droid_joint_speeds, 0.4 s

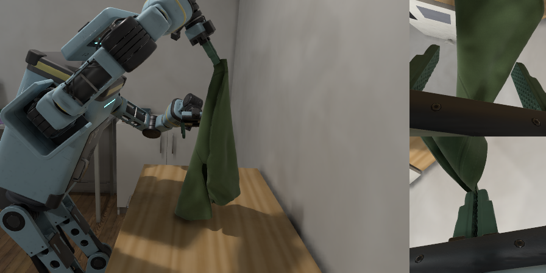R joints 154 27 -83 88 -86 100 -96, 514 -130 1351, 57 -1 -82, 32 92 21, 3. L joints 68 34 -32 111 94 -72 -31, 479 64 1051, 7 -88 -48, 100 8 0, 91. Torso joints 438. Base. Camera 407 -1129 1370, 8 96 -26, 100 -7 6

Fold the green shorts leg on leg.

[-0.05, 0.11, 0.06, 0.24, -0.21, -0.15, -0.37, 0.95, 0.00, 0.00, 0.00, 0.00, 0.00, 0.00, 0.00, 0.17, 0.000, 0.000, 0.000, 0.000]
